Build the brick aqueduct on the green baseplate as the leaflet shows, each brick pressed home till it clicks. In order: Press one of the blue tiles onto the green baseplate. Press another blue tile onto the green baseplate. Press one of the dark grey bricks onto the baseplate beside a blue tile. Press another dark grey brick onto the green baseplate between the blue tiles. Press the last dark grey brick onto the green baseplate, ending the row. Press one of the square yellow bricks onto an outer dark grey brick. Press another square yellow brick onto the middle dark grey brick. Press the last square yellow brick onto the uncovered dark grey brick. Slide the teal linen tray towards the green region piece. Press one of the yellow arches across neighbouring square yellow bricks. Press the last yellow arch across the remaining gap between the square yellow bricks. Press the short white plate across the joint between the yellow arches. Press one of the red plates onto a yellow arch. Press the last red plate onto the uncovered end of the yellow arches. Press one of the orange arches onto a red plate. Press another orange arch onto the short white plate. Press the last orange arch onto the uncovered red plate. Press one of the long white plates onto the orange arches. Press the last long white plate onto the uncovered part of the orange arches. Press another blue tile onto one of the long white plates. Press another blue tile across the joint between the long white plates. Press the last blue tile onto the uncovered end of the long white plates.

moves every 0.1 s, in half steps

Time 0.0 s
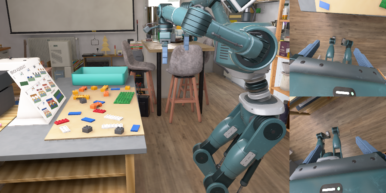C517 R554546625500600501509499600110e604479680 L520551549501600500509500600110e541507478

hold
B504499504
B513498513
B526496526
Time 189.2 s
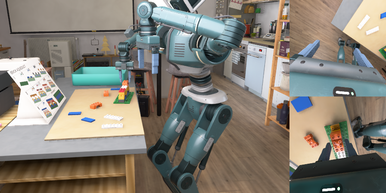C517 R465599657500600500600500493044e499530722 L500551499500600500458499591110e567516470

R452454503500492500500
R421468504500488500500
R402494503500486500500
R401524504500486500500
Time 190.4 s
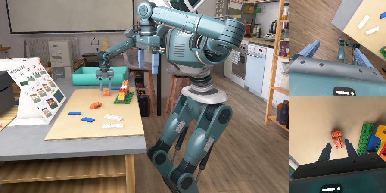C517 R433614659500600500599500513044e482539712 L500551499500600501458499591110e567516470

hold
hold
R501514502500502500500
R501526502
R501530502500502500500
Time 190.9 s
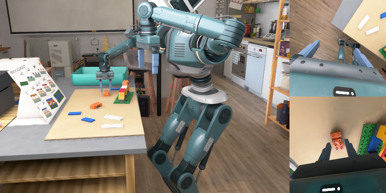C517 R433617659500600500599500512044e481540712 L500551499500600501458499591110e567516470

R500522500
R500512500
hold
hold
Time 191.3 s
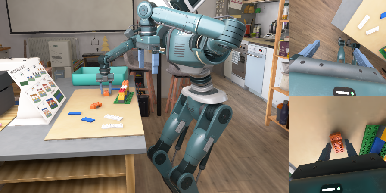C517 R433619660500600500599500511044e481541711 L500551499500600501458499591110e567516470

R499500498500500500460
R500500500500500500460
R500500500500500500460
hold
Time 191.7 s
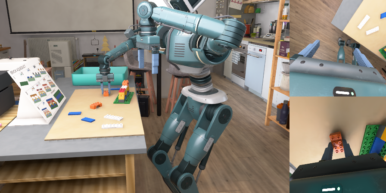C517 R433619659500600500599500511031e481541711 L500551499500600501458499591110e567516470

R500496500
R502482499
R505460496500502500500
R519436488500506500500
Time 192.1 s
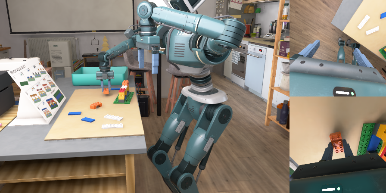C517 R433614659500600500599500510031e482540712 L500551499500600500458500591110e567516470

R537422480500510500500
R556420468500512500500
R568426461500514500500
R579438456502514499500
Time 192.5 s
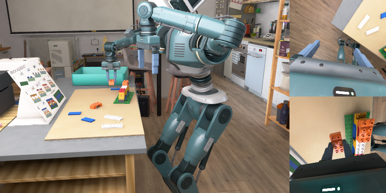C517 R446597652499600500600501501031e485536715 L500551499500600501458500591110e567516470

R582450453500512497500
R578470454499510498500
R567490460499508498500
R548508471499506498500
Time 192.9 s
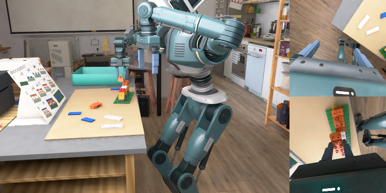C517 R462593642500600500600500494031e484536714 L500551499500600501458499591110e567516470

R530518483499504498500
R514514492
R505506496500502500500
hold
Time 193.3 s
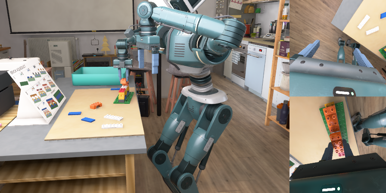C517 R464595641500600500600500492031e483537713 L500551499500600500458500591110e567516470

hold
R497508500
R498516497
R498522497
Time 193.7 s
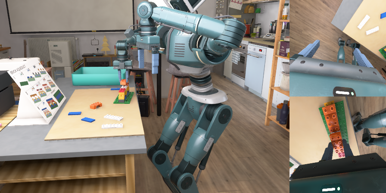C517 R463597641500600500600500492031e483537713 L500551499500600500458499591110e567516470

R499524498
R500522500
R501516502
R500510503
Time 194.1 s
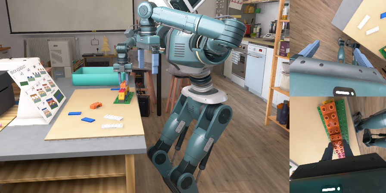C517 R463601641500600500600500492031e483538713 L500551499500600501458499591110e567516470

R498506504
R495504504
R495506504
R498508501
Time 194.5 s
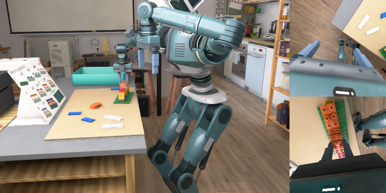C517 R463601641501600500600499492031e483538713 L500551499500600501458499591110e567516470

R500512500
R500520500e496498498
R500528500
R498526501
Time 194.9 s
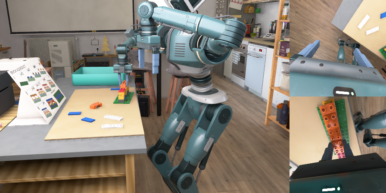C517 R463602641499600500600501492031e482537713 L500551499500600501458499591110e567516470

R498524501
R498516501
R500506500
R500504500
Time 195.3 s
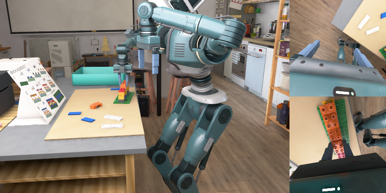C517 R463602641499600500600501492031e483537713 L500552499500600501458499591110e567516470

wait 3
R500504500502500499510
R500504500502500499509
hold
hold
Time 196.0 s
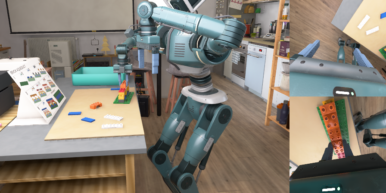C517 R463602641500600500600500492035e483537713 L500551499500600500458499591110e567516470

hold
hold
R501496502500500500504
R498482501
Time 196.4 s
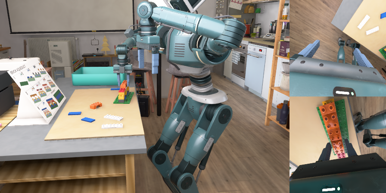C517 R463602641500600500600500492044e482538713 L500551499500600501458499591110e567516470

R495468496
R479462476500508500500
R460464453500516500500
R442478436500522500500
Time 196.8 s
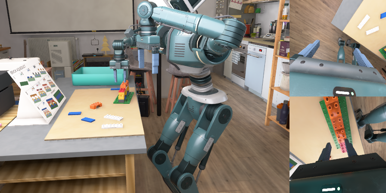C517 R457594635500600500599500485044e477538709 L500551499500600500458500591110e567516470

R435496426500524500500e430518430
R433510423499526498500
R433520423500526500500
R435530426500526500500
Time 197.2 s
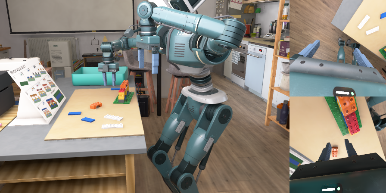C517 R443597619500600500594500467044e464543693 L500551499500600500458500591110e567516470

R439536428500526500500
R440546430500526500500
R444552435498524501500
R453552448498520501500
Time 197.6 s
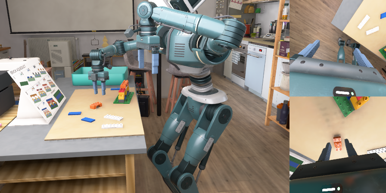C517 R431606605501600500587500451044e456548677 L500551499500600500458500591110e567516470

R464550462498518501500
R476542475500512500500
R486532485500508500500
R492518493
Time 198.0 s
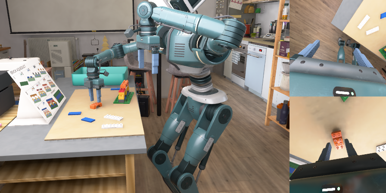C517 R426614600501600500583499444044e454552669 L500551499500600500458500591110e567516470

hold
hold
hold
R502512499
R502524496500498500500
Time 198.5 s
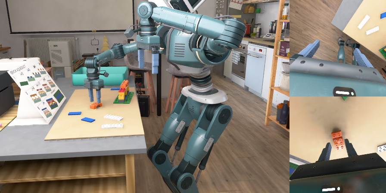C517 R426615600500600500583500444044e454553669 L500551499500600501458499591110e567516470

R502528496
R502522499
R502512499
R500504500
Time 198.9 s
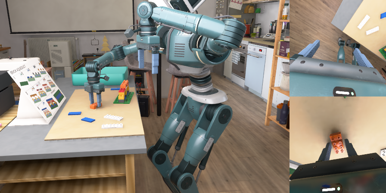C517 R426619599501600500583500444044e455555668 L500551499500600501458499591110e567516470

hold
hold
R500500500500500500460
R500500500500500500460
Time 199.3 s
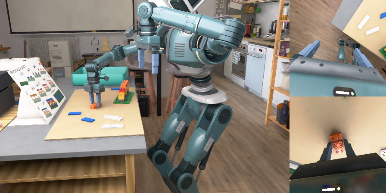C517 R426619599501600500583500444033e455555668 L500551499500600501458499591110e567516470

R500500500500500500462
hold
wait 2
R503492500500498500500
R506480505501496502500
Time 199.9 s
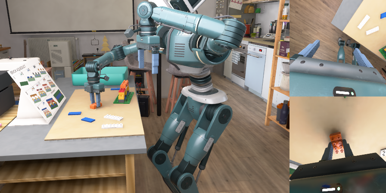C517 R426619599501600500583500445031e455555668 L500551499500600501458499591110e567516470

R519464516500490503500
R536450528500482500500
R552442539500476500500
R561438545500474500500
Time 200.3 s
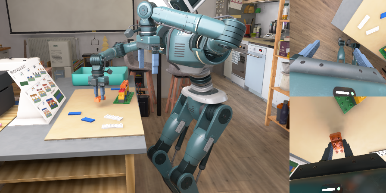C517 R433609605499600500589501455031e456551676 L500551499500600501458499591110e567516470

R565440547500472500500
R567442550502470499500
R568446551502472499500e523466555
R569454553502472499500
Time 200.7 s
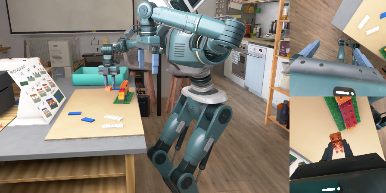C517 R447597614499600500597501474031e461544688 L500552499500600501458499591110e567516470

R567466550502474499500
R560482543500478497500
R545498534500484497500
R530510523500488500500
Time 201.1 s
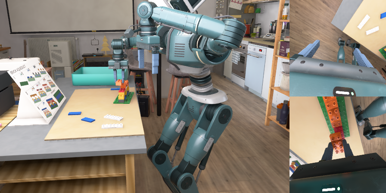C517 R460593623500600500599500490031e467541698 L500551499500600501458499591110e567516470

R516514511500492500500
hold
R501502502
hold
R500500500
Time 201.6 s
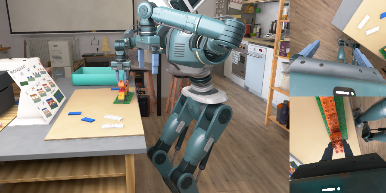C517 R462595625500600500600500493031e468541700 L500551499500600501458499591110e567516470

R500504500500502500500
R500514500
R500520500500502500500
R500524500500502500500
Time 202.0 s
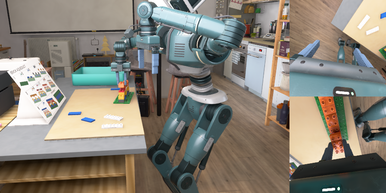C517 R462597625500600500600500492031e468542700 L500551499500600500458499591110e567516470

R500524500
R500520500
R501514502
R498508504
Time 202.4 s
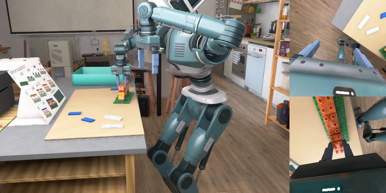C517 R462601625500600500600500491031e469543700 L500551499500600501458499591110e567516470

hold
R495502504
R497504502
R498508501
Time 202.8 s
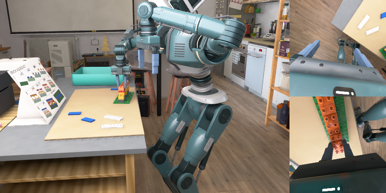C517 R462601625500600500600500492031e469543700 L500551499500600501458499591110e567516470

R501514502
R501524502
R501526502
R501526502
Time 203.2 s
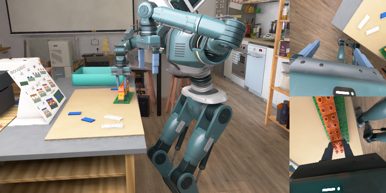C517 R462602625499600500600501492031e469544700 L500551499500600501458499591110e567516470

R501520502
R501510502
R501504502
hold
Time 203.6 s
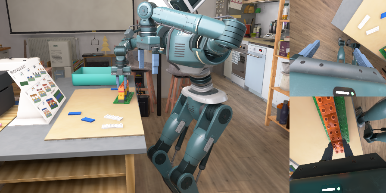C517 R462602625499600500600501492031e469544700 L500552499500600501458499591110e567516470

hold
hold
hold
R501504502502500499510
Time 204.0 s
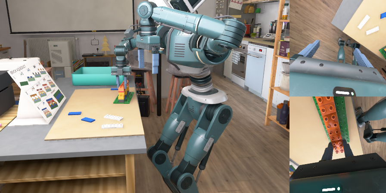C517 R462602625499600500600501492031e469544700 L500551499500600501458499591110e567516470

R501504502502500499509
hold
hold
R500490500499500498504
R500472500
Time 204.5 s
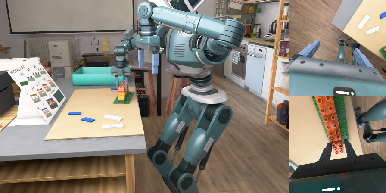C517 R462602625500600500600500492042e469544700 L500551499500600500458499591110e567516470

R498462481500508500500
R497466450500522500500
R496478421500532500500e446506421
R496488408500536500500
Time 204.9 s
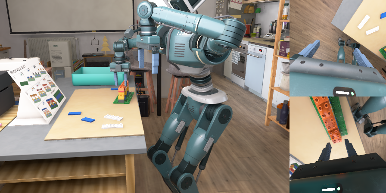C517 R461595616500600500598500478044e462544691 L500551499500600500458500591110e567516470

R498496407500538500500
R499504406499538498500
R497508405499538498500
R497510405500538500500
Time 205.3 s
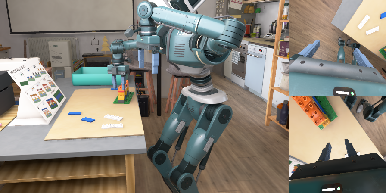C517 R460596596500600500588500453044e454547671 L500551499500600500458500591110e567516470

R498512407500538500500
R498514407500538500500
R498518407500540500500
R498520407500538500500
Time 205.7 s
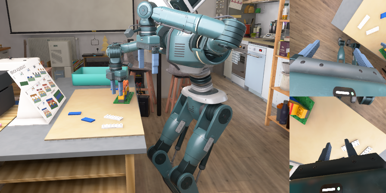C517 R459598577500600501571501430044e451550651 L500551499500600500458500591110e567516470

R498522407499538498500
R496522408499538498500
R497524410500538500500
R497526410500538500500
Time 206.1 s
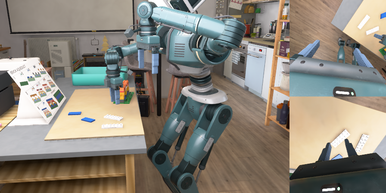C517 R458603557501600501549500413044e454553632 L500551499500600500458500591110e567516470

R497528410500538500500
R497530410500538500500
R498532417498536501500
R497532425498532501500
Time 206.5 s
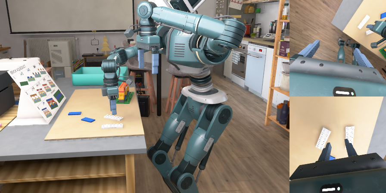C517 R458609539501600501524500403044e461554613 L500551499500600500458500591110e567516470

R496528441500526500500
R498524457500518500500
R499516476498510501500
R498508491498504501500
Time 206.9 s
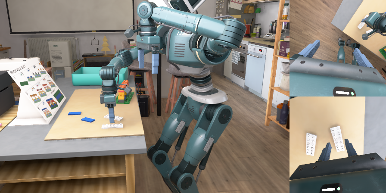C517 R457614529500600500510500400044e468555603 L500551499500600500458500591110e567516470

R499502498
hold
hold
R498516501
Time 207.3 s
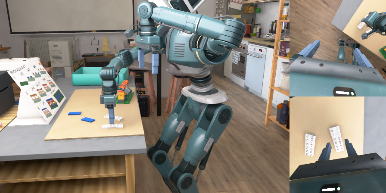C517 R457614529500600500509500400044e468555603 L500551499500600501458499591110e567516470

R498534501500498500500
R498538501
R500528500
R500514500
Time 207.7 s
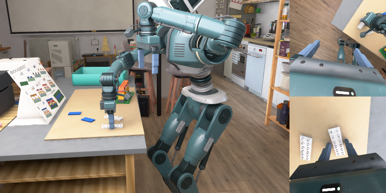C517 R456621529500600500510500401044e470558602 L500551499500600501458499591110e567516470

hold
R500502500
hold
R500502500500500500460
R500502500500500500460
R500502500499500498460
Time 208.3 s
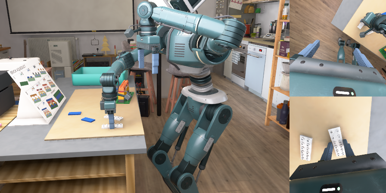C517 R456621529500600501510501401032e470558602 L500551499500600500458500591110e567516470

R502502499499500498465
hold
hold
R500500500
R500488507500496500500
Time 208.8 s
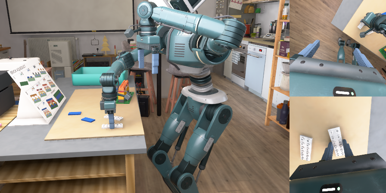C517 R456621529500600500510500401031e470558602 L500551499500600501458499591110e567516470

R502474519500490500500
R500460543498480501500
R500456567498470501500
R501456584500464500500
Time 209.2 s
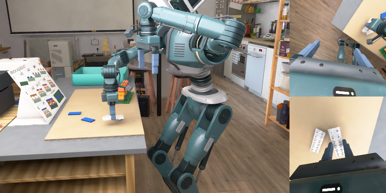C517 R457613540499600499527500404031e462556612 L500551499500600501458499591110e567516470

R503458590502462499500
R503460590500462500500
R503462590500462500500
R502466593500464500500
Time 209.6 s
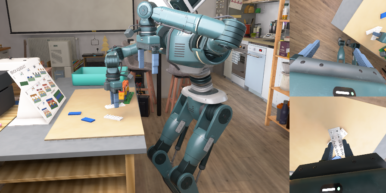C517 R458604561499600499554500416031e453553636 L500551499500600501458499591110e567516470

R503468595500462500500
R503472595502462499500
R503472595502462499500
R502474596500462500500
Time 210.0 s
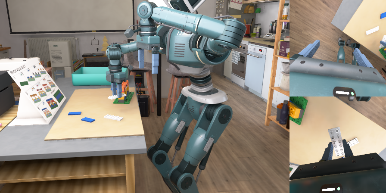C517 R459599581500600499575500434031e451550656 L500552499500600501458499591110e567516470

R502476596501462502500
R503480598501462502500
R503482598500462500500
R503484598500462500500
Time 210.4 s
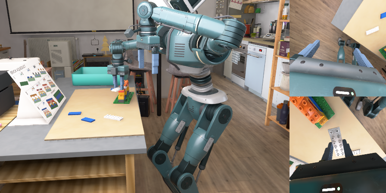C517 R460595599500600499589500454031e454547671 L500551499500600501458499591110e567516470

R503488598503464500500
R503492598503464500500
R503498595500464500500
R503504585500466500500
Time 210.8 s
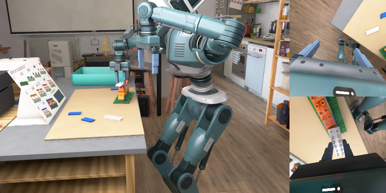C517 R461594619500600499598500478031e463543692 L500551499500600501458499591110e567516470

R504508572501472502500
R502512553501478502500
R501514534500486500500
R500510517
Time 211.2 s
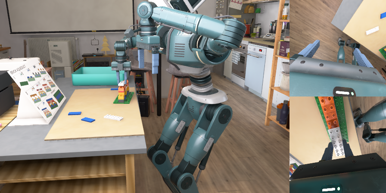C517 R462596629500600500600500492031e471541703 L500551499500600501458499591110e567516470

R499504506502498499500
hold
hold
R500506500
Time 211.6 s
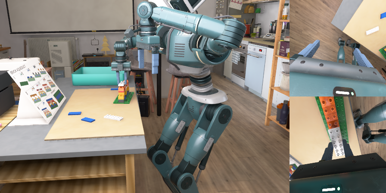C517 R462596629500600500600500493031e472541703 L500551499500600501458499591110e567516470

R498514501
R497512500
R498506497
R499502496
